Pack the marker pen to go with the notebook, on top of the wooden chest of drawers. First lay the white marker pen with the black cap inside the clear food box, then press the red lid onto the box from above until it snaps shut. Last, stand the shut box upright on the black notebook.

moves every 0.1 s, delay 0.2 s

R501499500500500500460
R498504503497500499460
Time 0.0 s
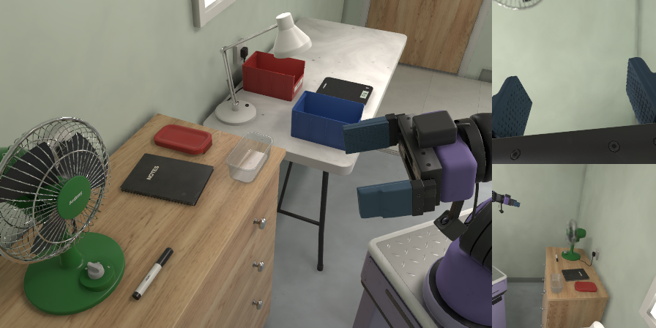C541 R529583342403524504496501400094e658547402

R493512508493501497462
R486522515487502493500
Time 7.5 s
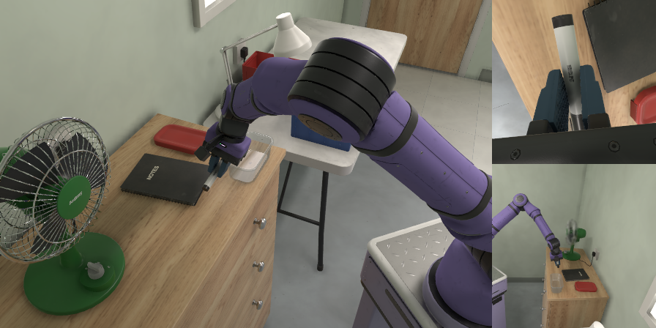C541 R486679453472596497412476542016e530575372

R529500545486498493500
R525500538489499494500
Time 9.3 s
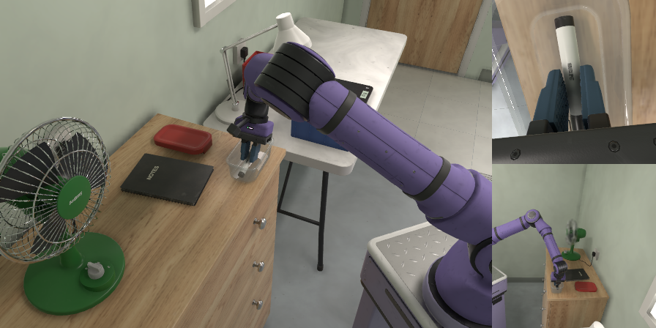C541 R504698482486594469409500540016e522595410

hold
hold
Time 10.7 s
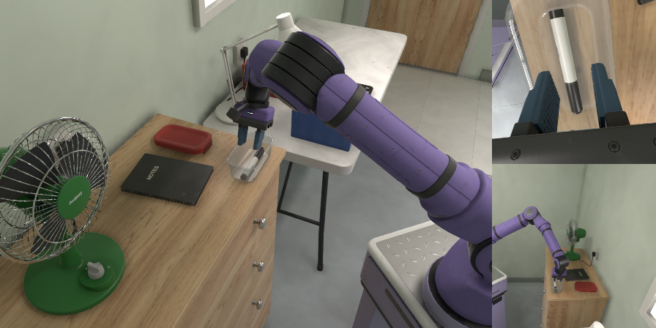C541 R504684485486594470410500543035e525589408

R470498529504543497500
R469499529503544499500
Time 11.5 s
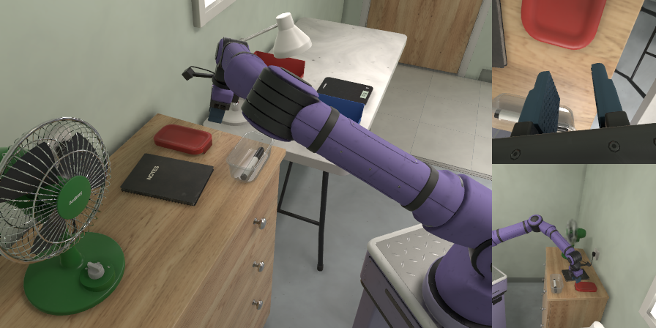C541 R479679510474596504508498600035e516606409

R491500509500515504500
R496499505501508503500
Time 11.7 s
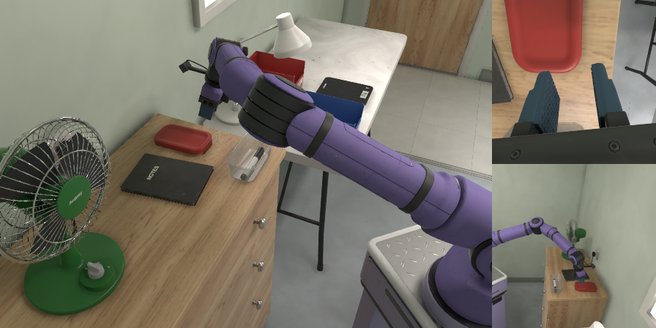C541 R474679514471595510531499595035e515609411

hold
hold
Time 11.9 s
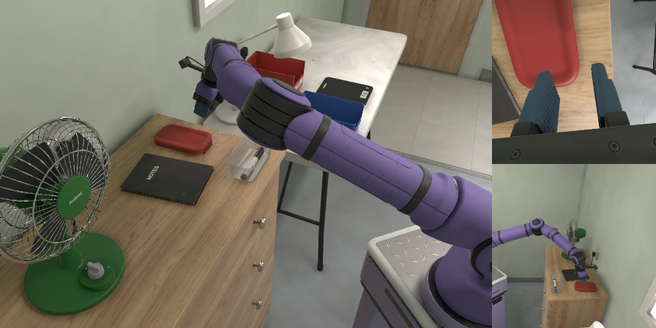C541 R471679517470594514542500591035e514611411

hold
R495504501497500495500
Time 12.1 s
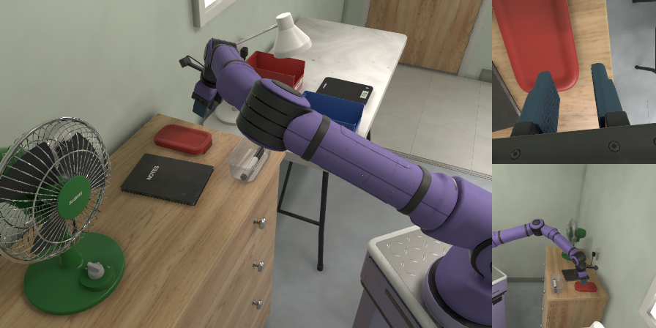C541 R471679517470594515544500590035e514611411

R490510503495499490500
R485517506493499486500
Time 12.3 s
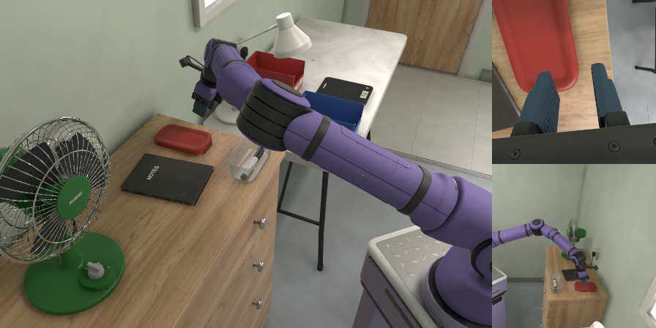C541 R471679517470594515544500590035e514611411

R483519507492499483500
R484524506492499483500
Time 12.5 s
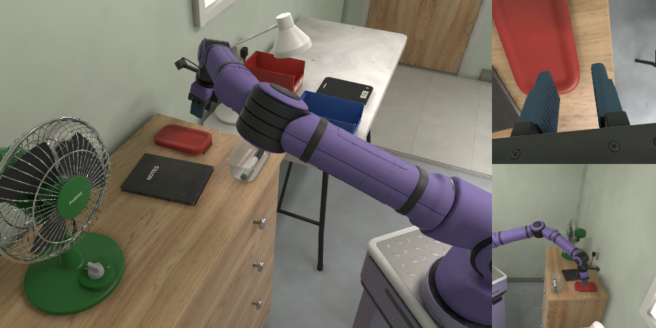C541 R469682518477597511544500590035e513616415

R486527505493500486500
R491527503495500490500
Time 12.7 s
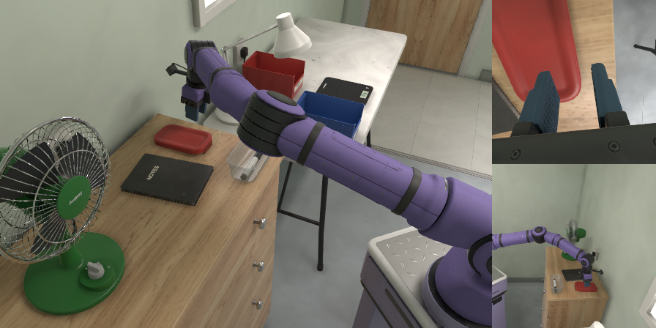C541 R465686520489599505543500590035e514625423

R496524501
R499516499499500499500
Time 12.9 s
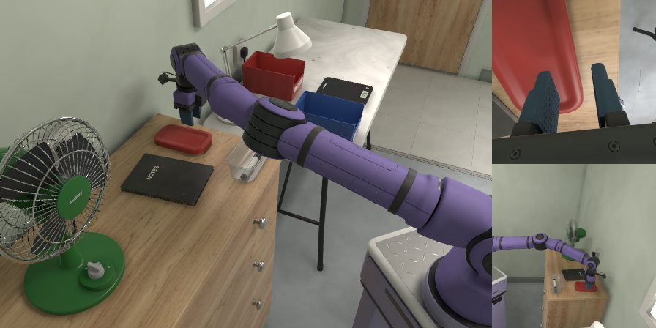C541 R461692521501600500543500590035e517635434

R501506499
hold
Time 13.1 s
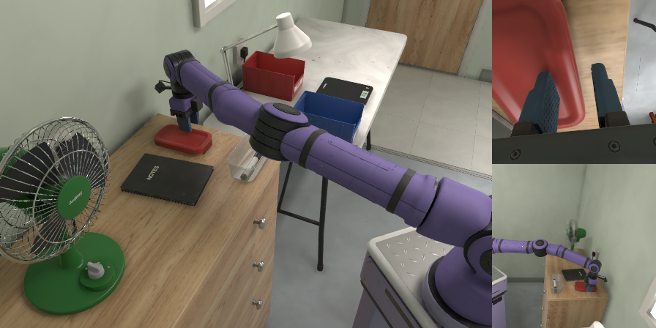C541 R460698521505600498543500590035e520642439

hold
R501500500501500500465
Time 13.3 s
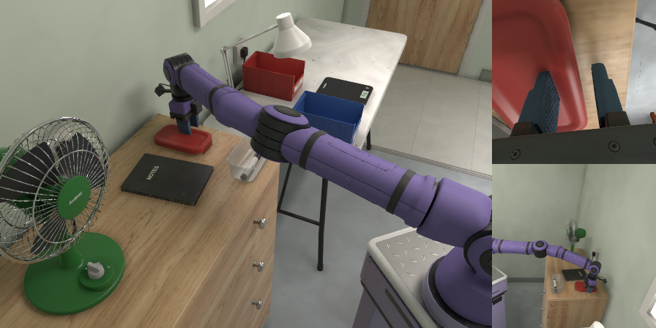C541 R460699521506600497543500590035e520643440

hold
hold
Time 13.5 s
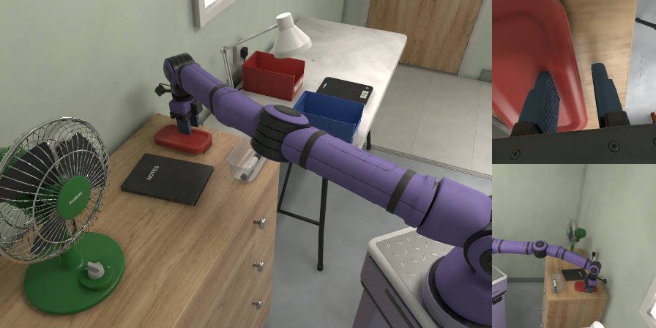C541 R460699521505600497543501590035e520643440

hold
R501499499
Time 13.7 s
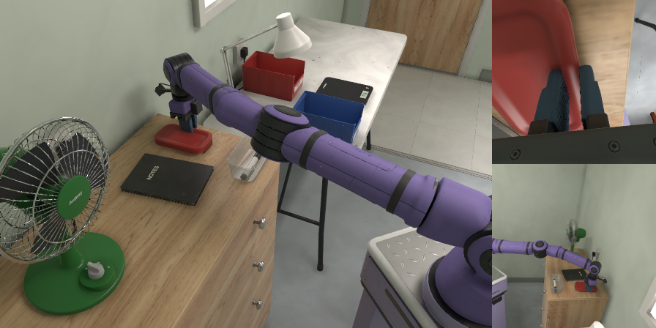C541 R460699522506600497543500590011e520643440

R501489499
R502475499
R503457498500498501500
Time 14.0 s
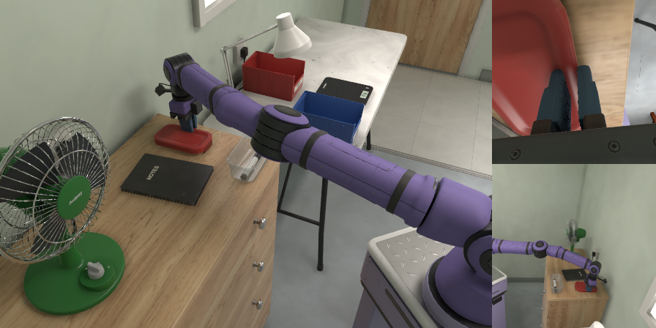C541 R460699522506600497543500590011e520643440

R504446496499495501500
R512457490498486500500
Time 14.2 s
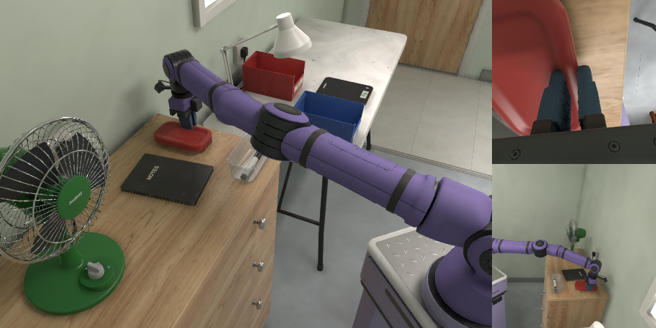C541 R460695522506600498543500590011e520641440

R522475483498475500500
R527488477497466501500
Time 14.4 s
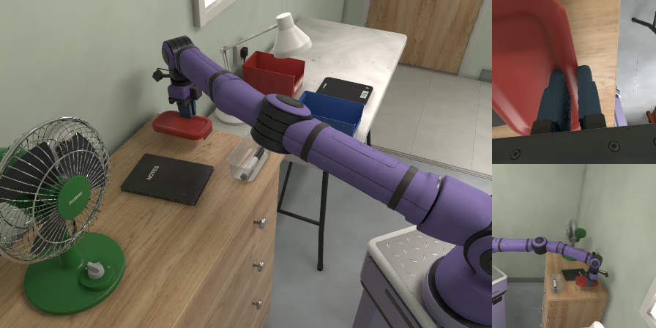C541 R460684521505600497540501592011e521634439

R532494474496461501500
R534499473496459501500
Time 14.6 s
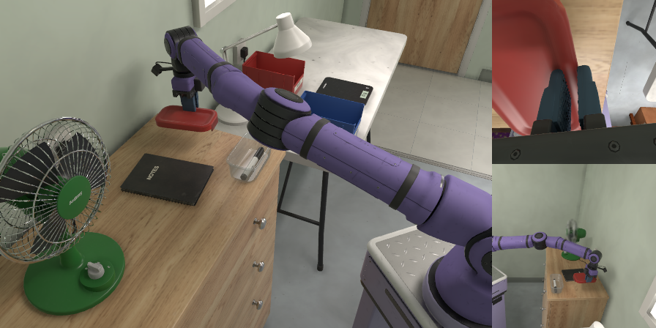C541 R464678517505600496523502597011e518627431

R533500472496458501500
R533500472496459501500
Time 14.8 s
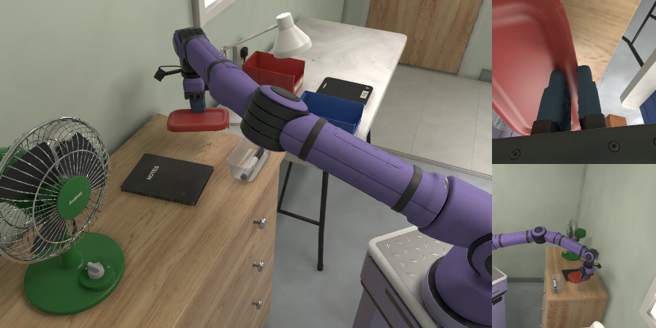C541 R471677512505600495494506600011e515620422

R534500472496459502500
R533501473496460502500
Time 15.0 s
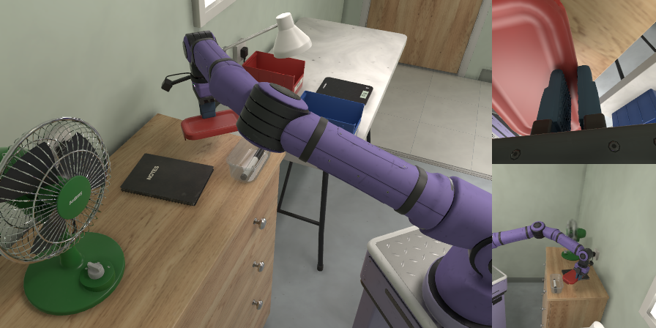C541 R478677506506600493463508593011e514614413

R529500477497464502500
R522500482497472501500
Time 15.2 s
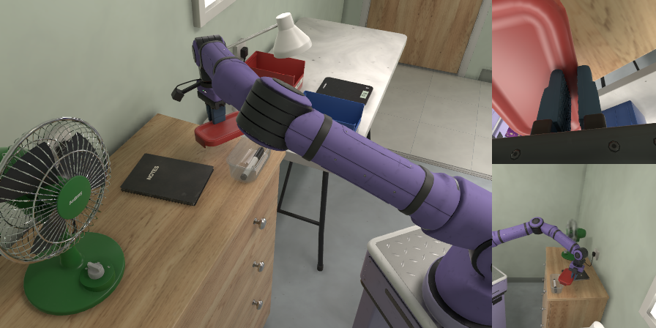C541 R484677500506599492437510577011e514607407

R517500486498480501500
R510499492499488501500
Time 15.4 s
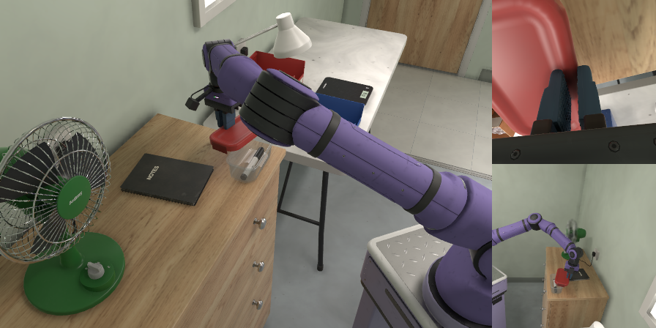C541 R490678495507599491418510557011e516601403

R505498496
hold
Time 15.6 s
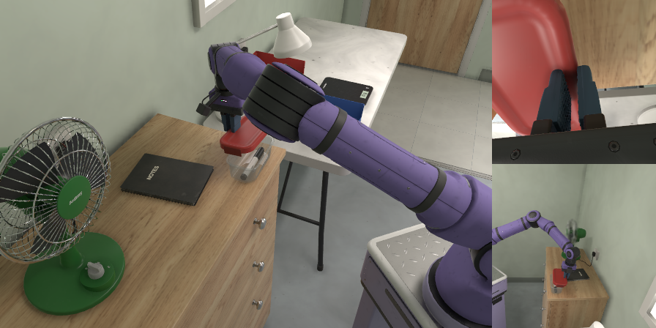C541 R494678492507599491410511543011e517598400

hold
hold
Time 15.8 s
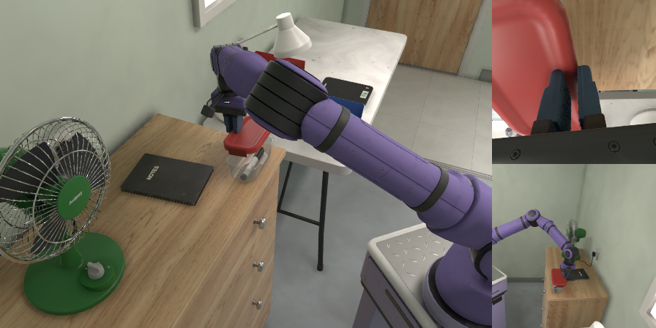C541 R495678491507599491408510539011e518597400

hold
R502505497499501500500
R502511494499502500500
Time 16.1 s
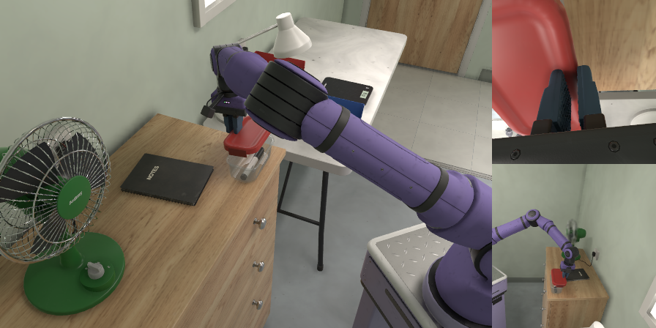C541 R495678491508599491408511539011e518597400

R502513495499502500500
R502511498
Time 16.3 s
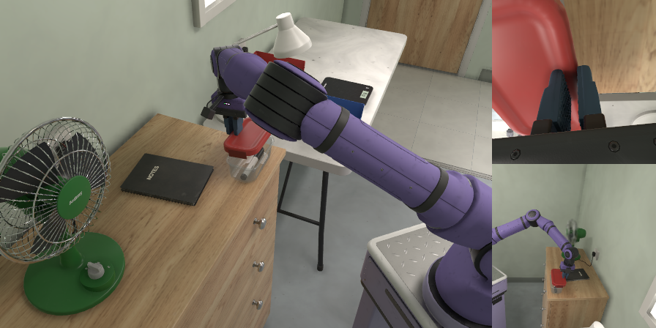C541 R495680490507599490409511540011e517597400

R502509500
R502506499
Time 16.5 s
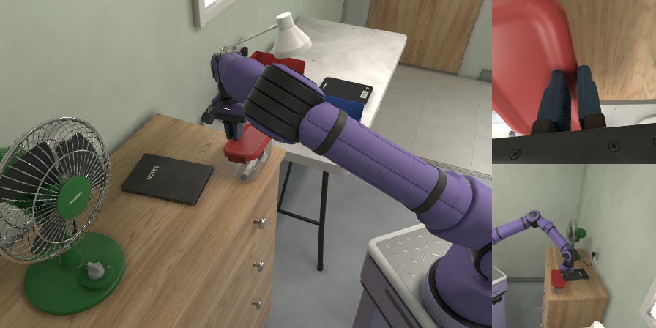C541 R495683489508599489409511541011e517598399

R504503498
R506500497
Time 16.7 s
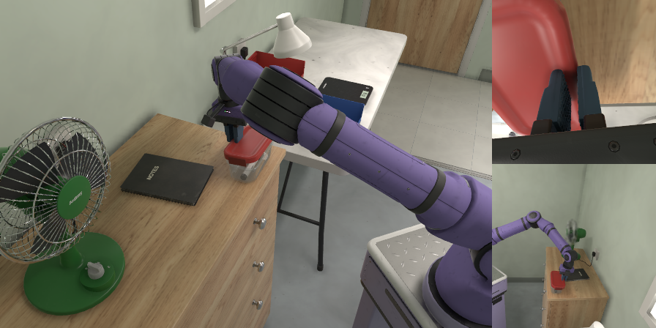C541 R495685489507599489409511541011e516599400

R507498497501500501500
R506498497502500503500
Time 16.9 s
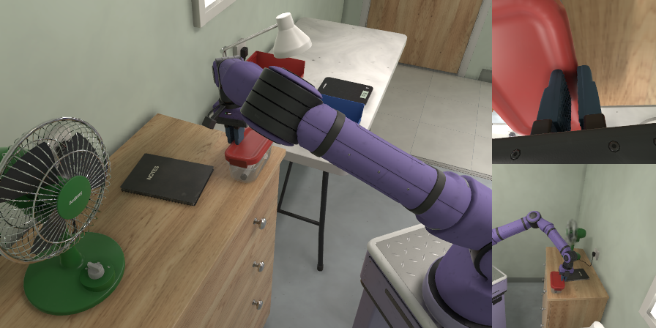C541 R496686489507599489409511541011e516600400

R505498498503501506500
R504498498502501508500
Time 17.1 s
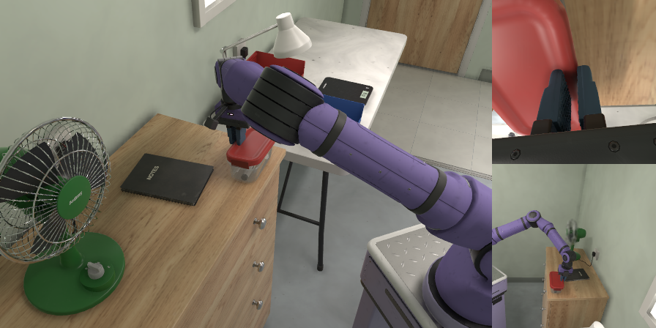C541 R497686489506599490409510541011e516599399

R503497498500500506500
R501496497499500503500
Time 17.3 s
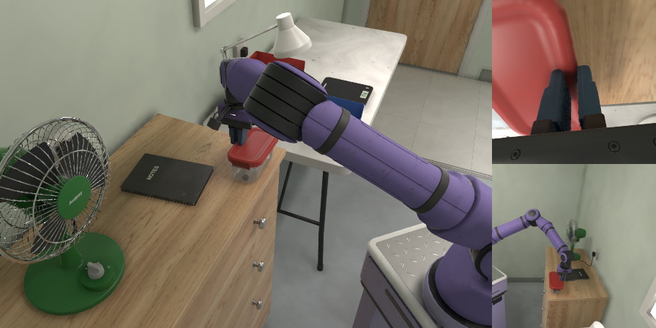C541 R498686488501600492409504542011e517596398

R499496494499500501500
R498498492
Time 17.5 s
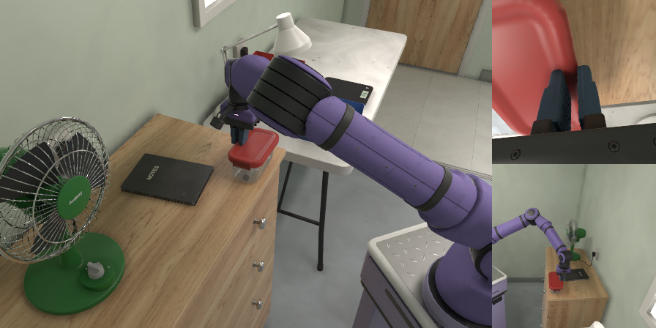C541 R498685488497600492409501542011e519594398

R499501493502500499500
R500503495504500498500
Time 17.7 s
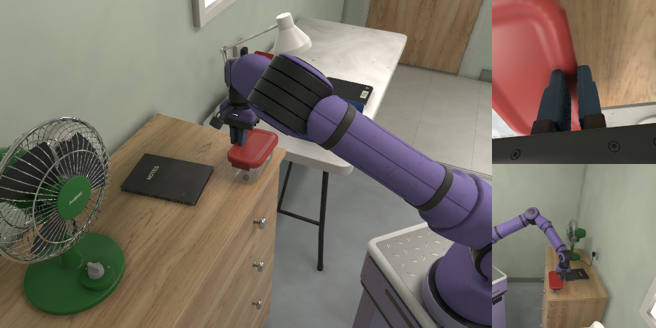C541 R497685486497600491409501542011e519593398

R500504496505500498500
R500504497505500498500
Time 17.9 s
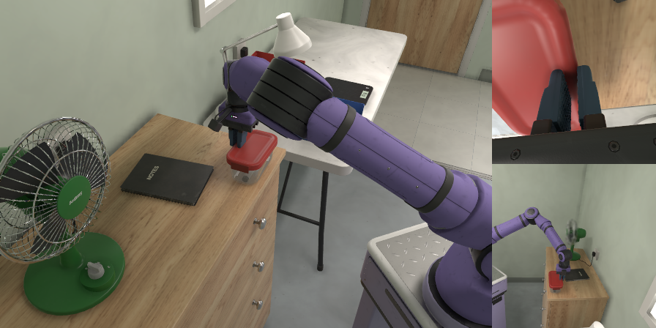C541 R497686485498600493409501542011e519593396

R500504498504500500500
R501505498502500502500
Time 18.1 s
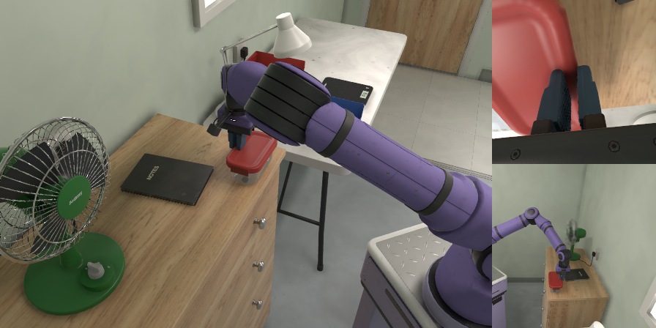C541 R497687485500600497409501542011e518594393

R501507498500500503500
R501508498500500503500
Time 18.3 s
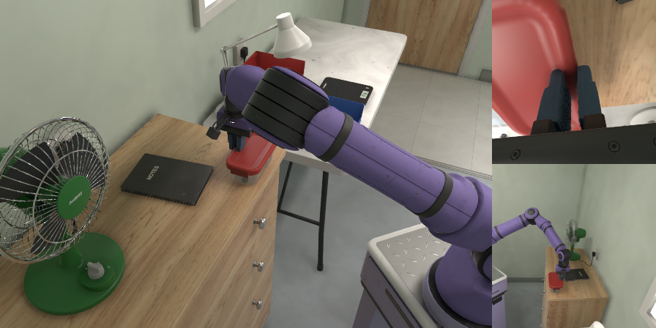C541 R497687485500600500409500542011e517595392

R501508498
R501507498
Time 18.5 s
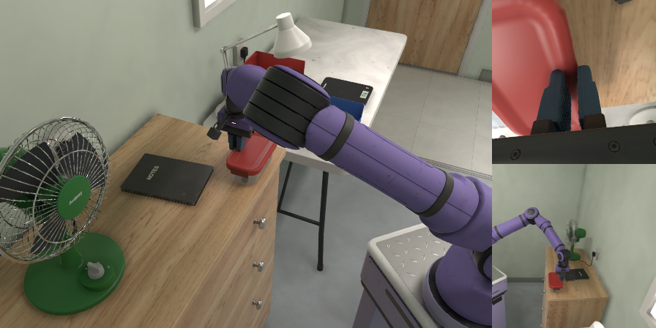C541 R497688485498600501409498542011e517595392

R501503498499500500500
R500497498498500498500
R501490498498500497500
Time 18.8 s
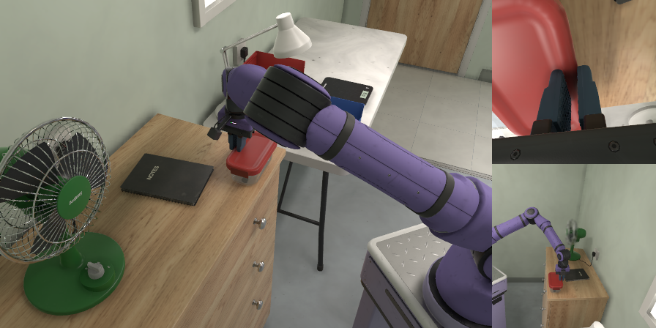C541 R497688485498600501409498541011e517594391

R502484500
R502482500
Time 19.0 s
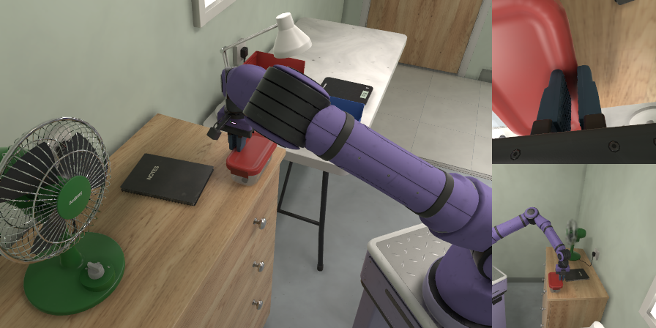C541 R496688484499600500409500541011e517595391

R501484499
R501489499
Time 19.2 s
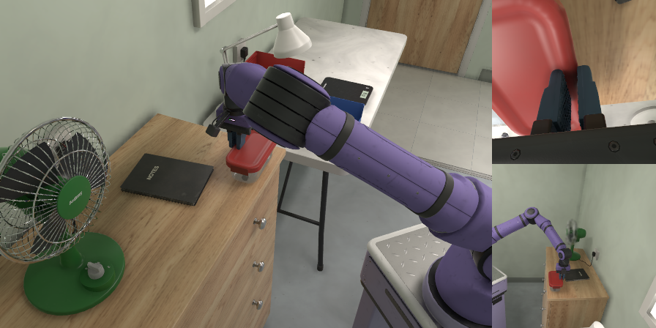C541 R497685484501600499409501541011e517594391

hold
hold
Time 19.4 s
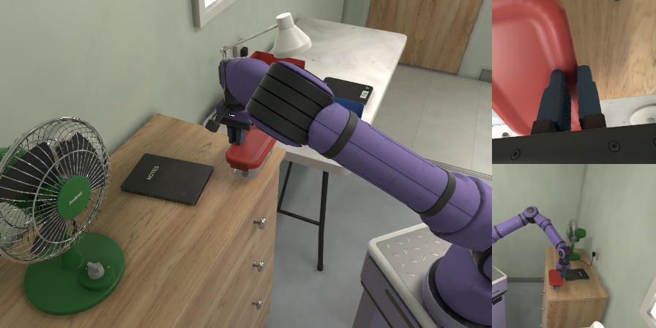C541 R497681484501600499409501542011e518592391

hold
R494496499500506500500
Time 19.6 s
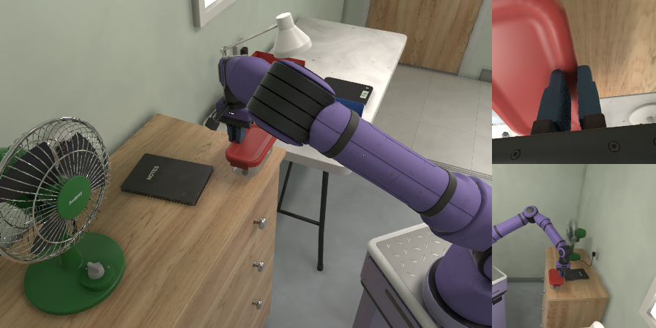C541 R497681484501600499409501542011e518592390

R485494498500513500500
R475493497500519500500
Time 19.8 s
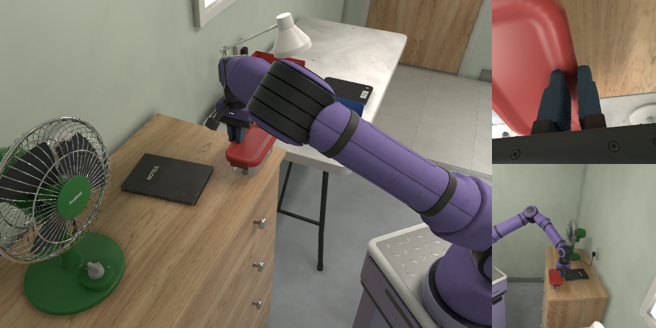C541 R496680484501600499410501543011e518592390

R468493496500524500500
R462494495501528500500
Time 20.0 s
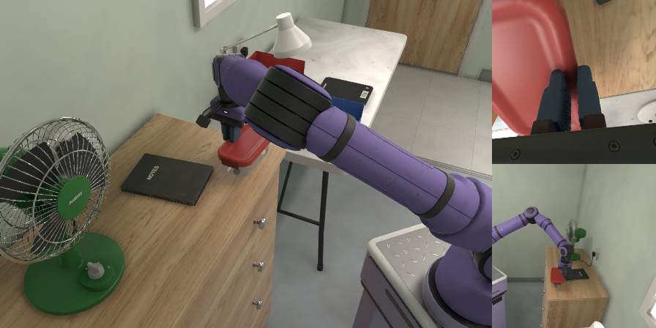C541 R492679484501600499415501553011e517594390

R460496495501529500500
R459498495500530501500
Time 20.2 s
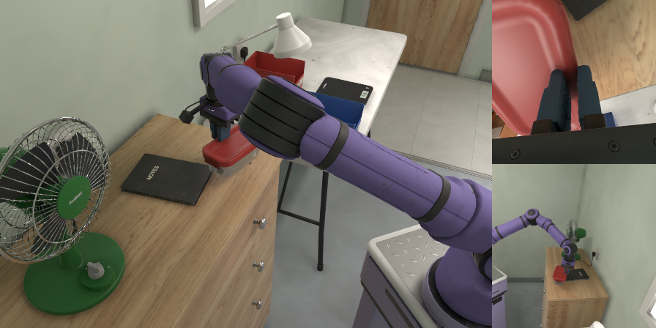C541 R484678483501600499428501569011e515598389

R459498496500531501500
R458498496500531501500
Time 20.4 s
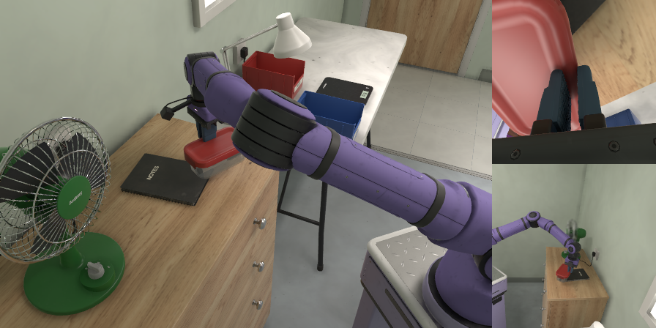C541 R474678483500600500445501583011e512603388

R460500495500529500500
R465504496500526500500
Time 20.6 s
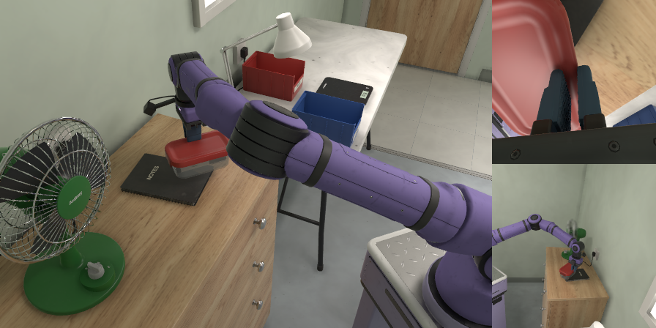C541 R465678482500600500466500594011e510608389

R473510497500521501500
R484514498500513501500
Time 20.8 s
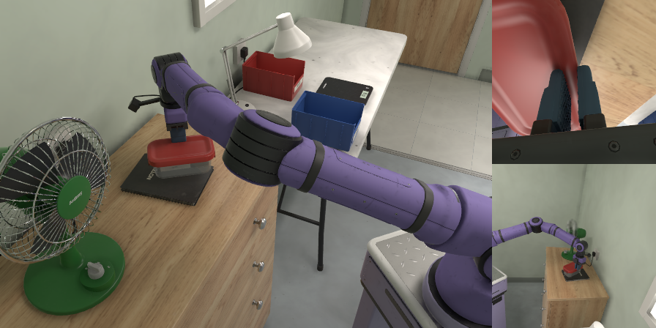C541 R456678481500600500487500599011e508614391

R494514499
R500508500
